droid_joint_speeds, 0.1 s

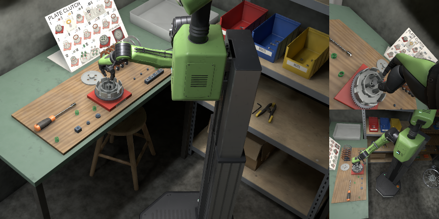R joints -6 33 130 -101 49, 392 -345 992, -7 -10 -99, 75 -66 1, 14, tips 15 27 124, 15 68 126, 6 43 74, -10 40 66. Torso joints 822. Base. Camera 234 1271 2317, -5 -72 -69, -100 3 4

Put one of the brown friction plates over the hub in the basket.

[0.00, 0.01, 0.01, 0.00, 0.02, 0.86, 0.000, 0.000, 0.000, 0.000, 0.000, 0.000, 0.000, 0.000, 0.000, 0.000, 0.000, 0.000, 0.000, 0.000, 0.000, 0.00]
